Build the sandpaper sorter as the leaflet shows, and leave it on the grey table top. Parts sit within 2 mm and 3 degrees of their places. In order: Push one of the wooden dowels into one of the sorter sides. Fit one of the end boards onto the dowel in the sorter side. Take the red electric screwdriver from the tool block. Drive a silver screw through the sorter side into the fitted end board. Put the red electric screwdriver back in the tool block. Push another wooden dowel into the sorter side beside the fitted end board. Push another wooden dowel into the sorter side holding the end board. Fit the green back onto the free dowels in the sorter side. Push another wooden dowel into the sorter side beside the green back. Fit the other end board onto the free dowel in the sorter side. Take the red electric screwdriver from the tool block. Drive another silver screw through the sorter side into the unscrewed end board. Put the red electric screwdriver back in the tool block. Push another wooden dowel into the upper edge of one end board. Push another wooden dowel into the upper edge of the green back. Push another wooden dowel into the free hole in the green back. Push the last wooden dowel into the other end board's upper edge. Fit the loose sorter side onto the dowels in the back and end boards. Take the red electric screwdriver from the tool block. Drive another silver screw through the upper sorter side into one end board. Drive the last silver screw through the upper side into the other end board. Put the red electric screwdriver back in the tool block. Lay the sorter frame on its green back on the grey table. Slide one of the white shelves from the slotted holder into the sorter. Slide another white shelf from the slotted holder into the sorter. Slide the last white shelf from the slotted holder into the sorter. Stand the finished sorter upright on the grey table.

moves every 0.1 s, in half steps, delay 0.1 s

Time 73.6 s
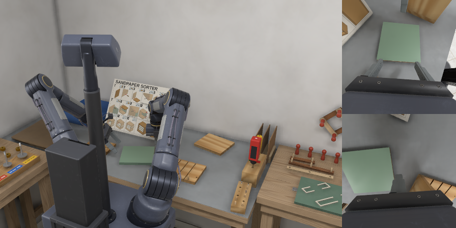C526 R483742649500600500600500497000e507648583 L433743651561579498497500400090e361642608

R494530501 L504526496
R500540500 L502538498
R502542498 L500542498
R500536496 L502536498
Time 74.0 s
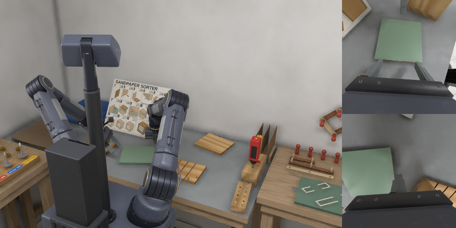C526 R482750650500600500600500498000e506652586 L433749651562579498498499400090e359647613

R494522497 L506520497
R488506497 L508506497
R484498497 L506498497
R484496497
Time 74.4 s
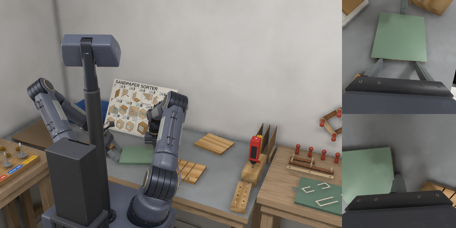C526 R481754649500600500600500498000e505653588 L434753651562579498498500400090e359649615

R488490499
R490480499500500502500 L502500498
R488464499 L502500498
R486450499 L500502498
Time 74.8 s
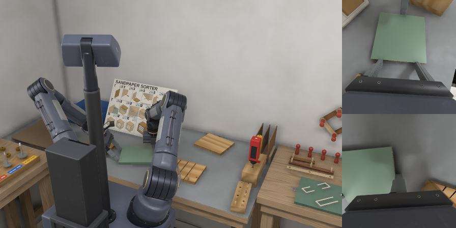C526 R479750649501600500600499497000e504651587 L434753651561579498498500400090e359649615

R480438498
R472430498 L500502498
R464428499
R458428500 L504502496
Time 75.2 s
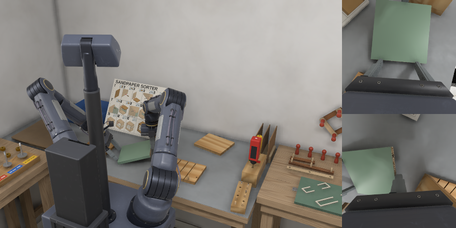C526 R476738649501600500600499497000e502646583 L433753651562579498498500400090e359649614

R450434498 L504502496
R442436499
R436444499 L504500498
R430450500 L504500498
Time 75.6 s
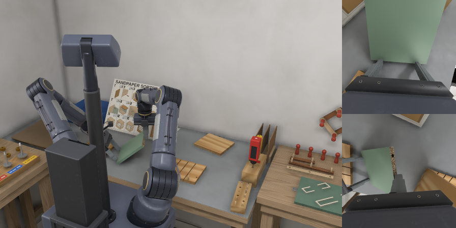C526 R464723650501600500600499497000e496644581 L432753651561579499498500400090e359649614

R426462498 L502498496
R424468498 L502498496
R432480498 L494498497
R444490499 L488498497
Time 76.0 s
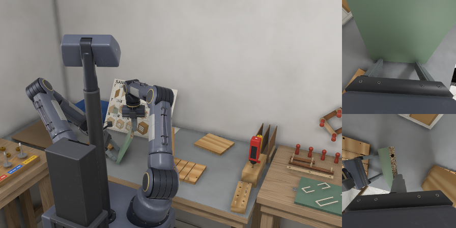C526 R450715650501600500600499497000e487645582 L431753651561579499498500400090e358649614

R466498497 L488498499
hold
R498502496
hold
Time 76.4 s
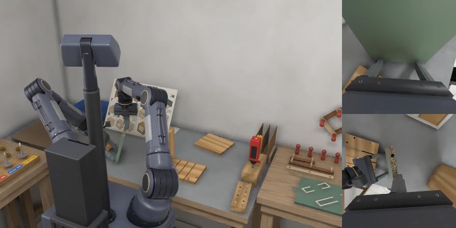C526 R446714650500600500600500497000e484645583 L429753651561579499498500400090e357649613

hold
R482502496
R464500497
R460500497
R466504497 L502496498
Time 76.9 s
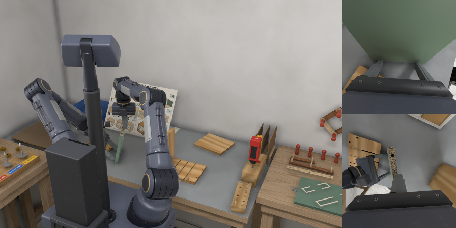C526 R441713650500600500600500497000e480647583 L428753651561579499498500400090e357649613

R474506496 L494476497
R480506496 L484452495502502500500
R488506495 L472432482508510505500
R496504496 L467418469517522511460
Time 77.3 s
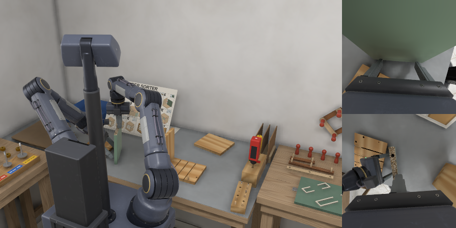C526 R435713651500600500600500497000e477648584 L426747650561579499496501400090e358642605

R502494496 L466406453526538518460
R507482493 L465396445532552525460
R536472479 L473388448535564529500
R569470464 L482382459535576533460
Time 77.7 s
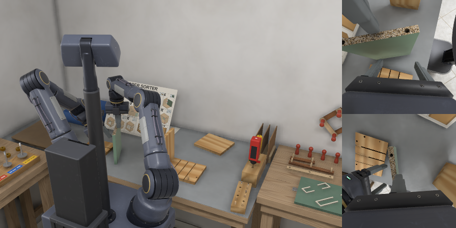C526 R436711650500600500600500498000e479646582 L418726641548588499465518408074e372624580

R602482451e586444452 L505386488533582535463
R615496442 L526398518527584536500
R613506442 L540434551521578532500
R608510445 L549472576515572529500e434554646
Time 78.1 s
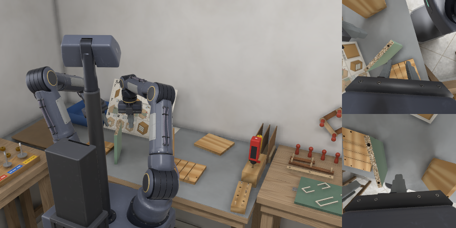C526 R461709638500600500600500498000e498634570 L422702642519598499412517456030e374623577

R594512454 L554504592510564525500
R575510461 L554528596508558523500
R552506471 L545542578506546518500
R523500486 L526546544503526510500
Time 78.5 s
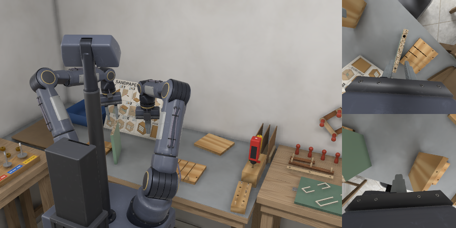C526 R477711630500600500600500498000e508630561 L431706660503600499400503495030e372638611

L510532517502510504500
L502514504
hold
hold
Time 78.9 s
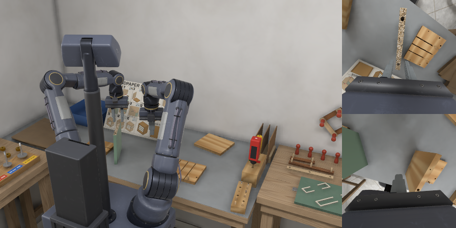C526 R478711630500600500600500498000e508630561 L433711664500600500400500502030e373640614

hold
L500502496
L490516497500500502500
L482534498
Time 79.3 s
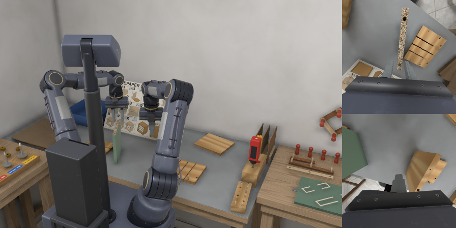C526 R478711630500600500600500498000e508630561 L433712664500600500400500502030e373640614

L488558497
L496576496
L500576498
L502562498
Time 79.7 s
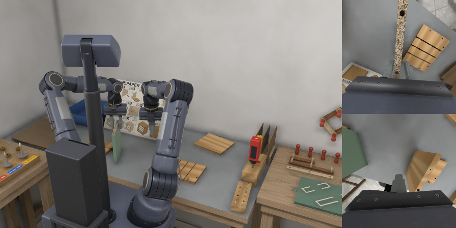C526 R478711630500600500600500498000e508630561 L431726664499600500400499502030e372644618

L502544498
L502532496
L500516498
hold
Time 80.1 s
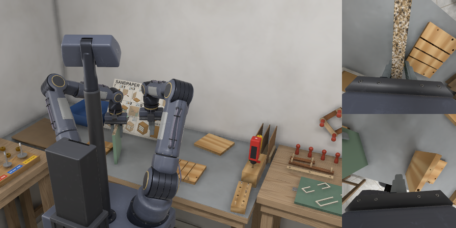C526 R478711630500600500600500498000e508630561 L431734664500600500400500502030e372647621

L500502498500500500470
hold
hold
hold
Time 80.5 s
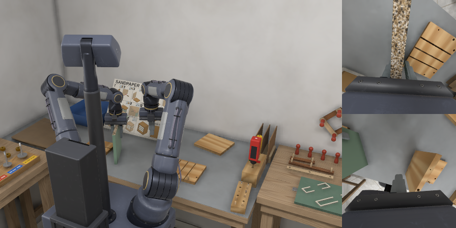C526 R478711630500600500600500498000e508630561 L431734664500600500400500502016e372647621

hold
hold
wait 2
R500464498 L500480496
R500432498 L500454498
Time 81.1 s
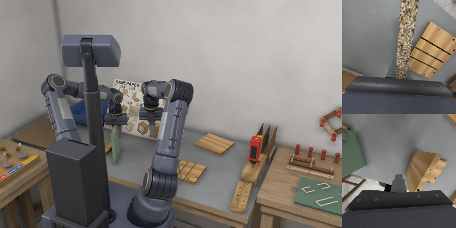C526 R478710630500600500600500498000e508629560 L431734664500600500400500502015e372646620

R500426496 L500424498e498480480
R502440496 L502406498e498478476
R502466496 L500396496
L502390498
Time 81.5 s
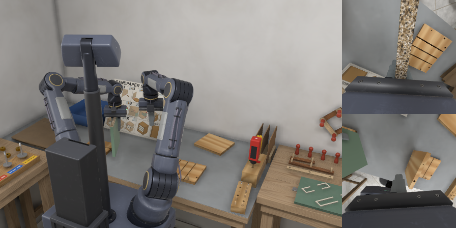C526 R478696630500600500600500498000e508628557 L430715664500600500400500502015e372641614

L502388498
L502386498
L500388496
L502390496
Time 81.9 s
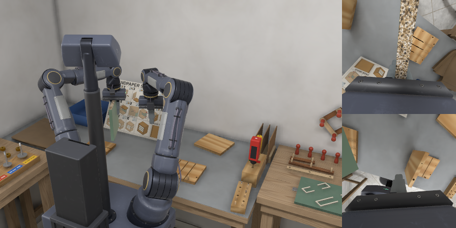C526 R478696630500600500600500498000e508628557 L431694664500600500400500502015e374636609

L502412498
L500438498
L500466498
R500498498
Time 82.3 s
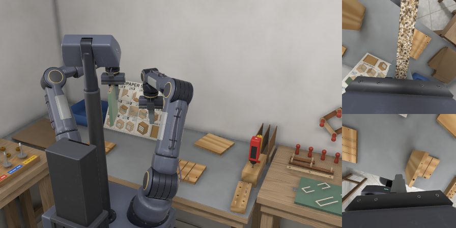C526 R478696630500600500600500498000e508628557 L431678664500600500400500502015e377634609

hold
hold
hold
L500496496498500500500
B500499498
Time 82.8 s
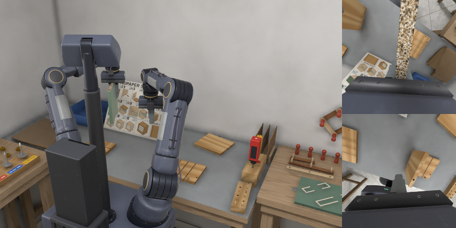C526 R478696630500600500600500498000e508628558 L430677664500600500400500502015e377635609

B501497494
B502496493
B501497495
hold
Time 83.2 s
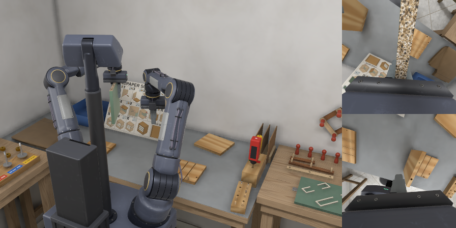C526 R481696629500600500600500496000e509628556 L434677664500600500400500504015e380635610

B500499498
B501498496
B502496494
B502496493
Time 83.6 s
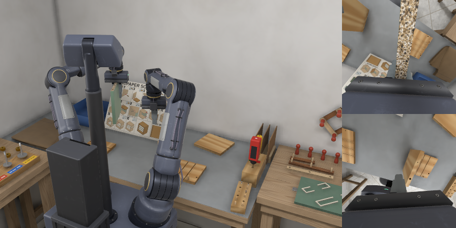C526 R483696628500600500600500495000e511628556 L436677664500600500400500505015e381635610

B502495492
B502495490
B502494489
B502493487
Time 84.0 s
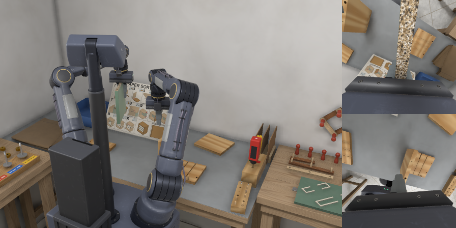C526 R488696627500600500600500492000e514628553 L443677664500600500400500508015e386635612

B502492487
B503492486
B503491485
B503491483
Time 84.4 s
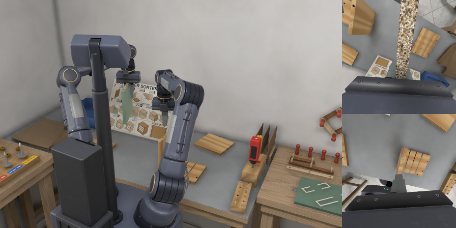C526 R496696624500600500599500488000e518628550 L452677663500600500401500512015e394635614

B503491483
B504490483
B504490483
B503490482
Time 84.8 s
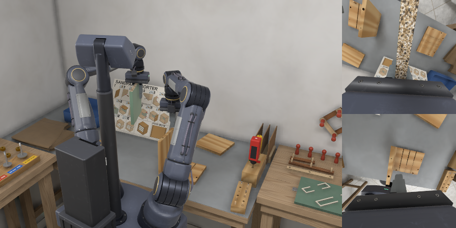C526 R505696621500600500599500483000e524628545 L463677662500600500401500517015e402635615

B503490482
B503490483
B504490483
B504490483
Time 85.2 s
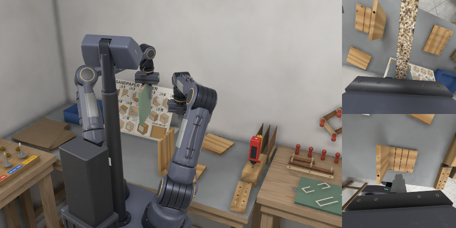C526 R515696616500600500597500478000e529628540 L475677659500600500402500522015e412635616

B503491483
B503491484
B503491485
B503492485
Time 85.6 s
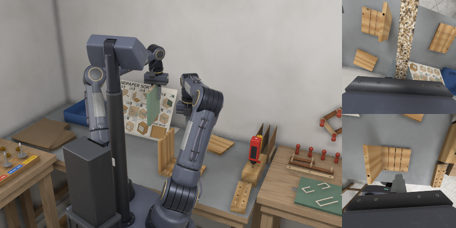C526 R523696612500600500596500473000e534628535 L485677657500600500404500527015e420635617

B502492486
B502493487
B502493488
B502494490
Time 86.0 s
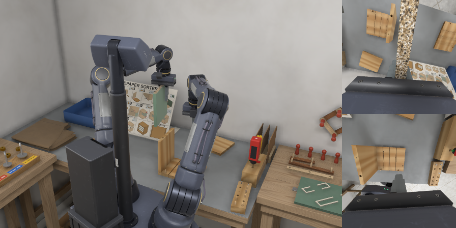C526 R529696608500600500595500469000e537628531 L494677655500600500405500531015e427635617

B502495491
B502496492
B502497494
B501497496
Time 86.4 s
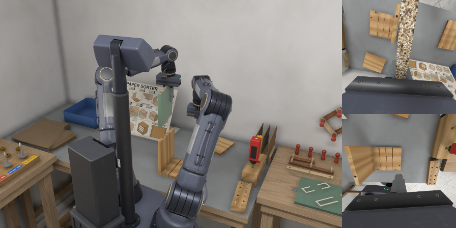C526 R534696606500600500594500467000e539628528 L499677653500600500406500533015e431635618

B500498497
hold
hold
L500498498
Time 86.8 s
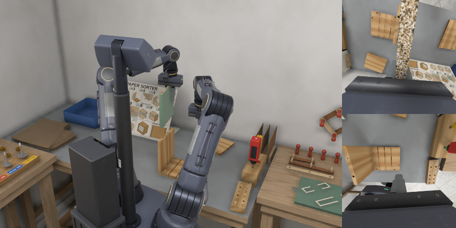C526 R534696605500600500594500466000e540628528 L500677653500600500406500533015e432635617

hold
hold
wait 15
L495496492
L473496470
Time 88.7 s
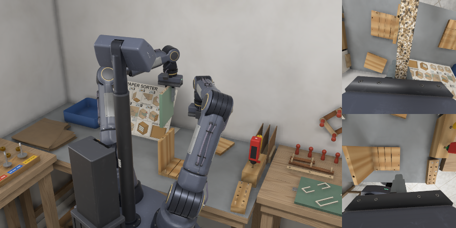C526 R534696605500600500594500466000e540628528 L499678652500600500406500533015e432634617

L447496442
L425496422
L418496411498496500500
L420500404498482500500
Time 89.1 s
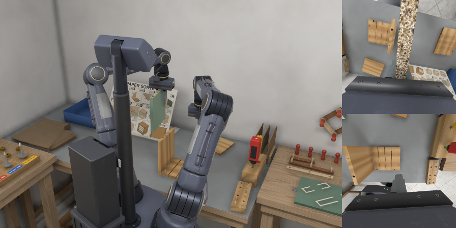C526 R534696605500600500594500466000e540628528 L486678638500600500405500532015e420625595

L425508402498466502500
L441524395500452502500
L459538393500442500500e517500346
L481552399498436500500e521510374
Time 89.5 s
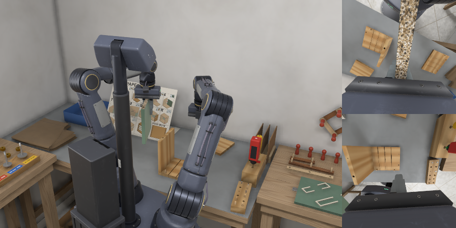C526 R534696605500600500594500466000e540628528 L473683616500600501400500499015e422620557

L504558411498434500500e524512408
L525568422498432500500e532510431
R500494498500496500500 L540574432498434500500e544506450
R496472498504478506500 L554576453498436500500e560500477
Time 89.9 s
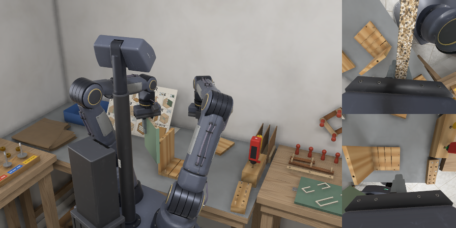C526 R534696605500600500594500467000e540628528 L477698600500600500412500452015e429622540

R494448499509456511500 L570578470500434500500e582494495
R488432495513434517500 L582574499500436498500e610492517
R479432492518420519500 L584564525500444496500e625500529
R467446485523414516500 L568552542498456496500
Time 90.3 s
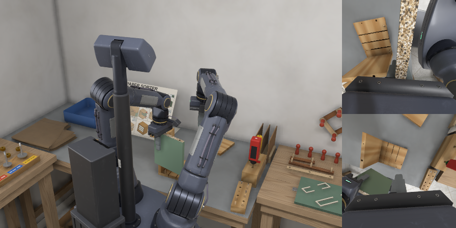C526 R531681604485599508597513520000e544627523 L495717600499600500448499415015e453622542

R456470476525416514500 L540536547500472496500
R447500472529416514500 L509528535500486496500
R447530472533416513500 L490522521
R456554476535424509500 L487512507
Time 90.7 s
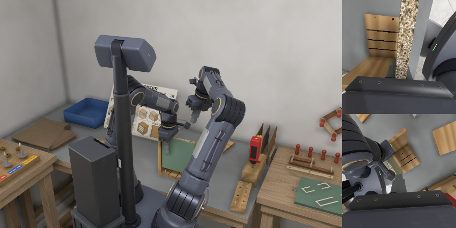C526 R522683600471595515570511570000e548627513 L497723606500600499456499410015e464622549

R464564479533436507500
R477558486520460504500
R492546495508484501500
R496526498
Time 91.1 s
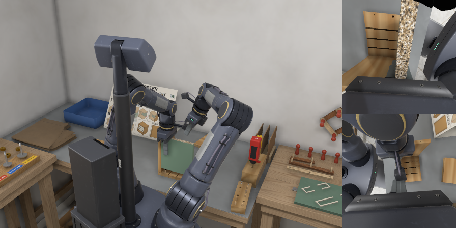C526 R517695597462591519544500590000e552628510 L497724606500600500456500410015e464622550

hold
R498498498500500500500
hold
R500502500 L500498500
R500512498 L500508500
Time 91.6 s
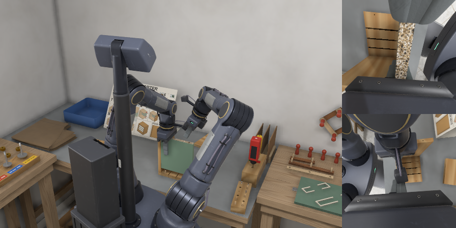C526 R517696597462591519544500590000e553628510 L497724606500600500456500410015e464622550

R502524496 L498516500502498498500
R502528496 L496520500
R502526498 L498518498
R500516498 L500512500
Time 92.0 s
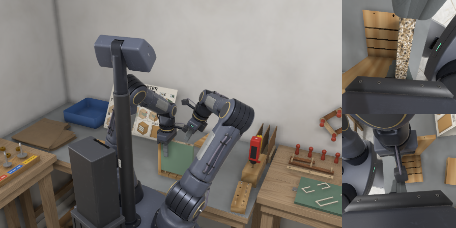C526 R517701596462591519544500590000e554629511 L496727607500600500456500410015e465622551

R500506498
hold
hold
hold
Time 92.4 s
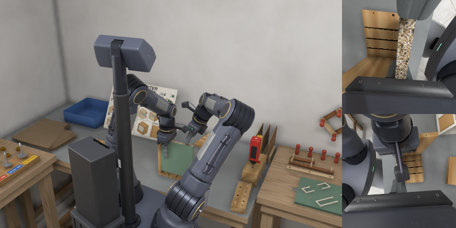C526 R518703596462591519544500590000e554629511 L496727607500600500456500410015e466622551

hold
R498498502
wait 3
R498514500 L498518500502500502500
R498530500 L496526500502500504500
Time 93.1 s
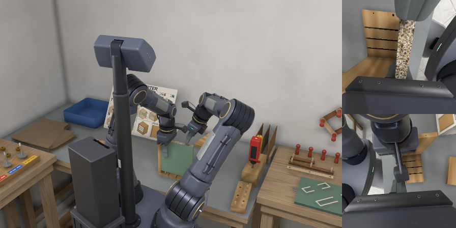C526 R517703596462591519544500590000e554629512 L496727607500600500456500410015e466623552

R500536500 L494532501503500506500
R500536500 L492536501505500508500
R500538500 L492534503
R498538500 L490532503505500510500
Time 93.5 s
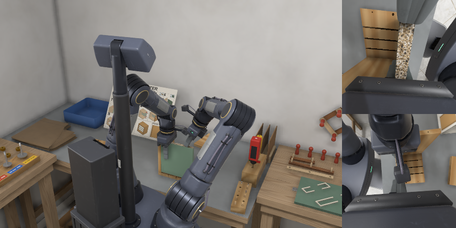C526 R518707596462590520544499590000e555630513 L497730607500600500456500410015e468623553

R498536500 L490530503
hold
hold
R498530500 L492524503505500508500
R498518500 L494514501502500504500
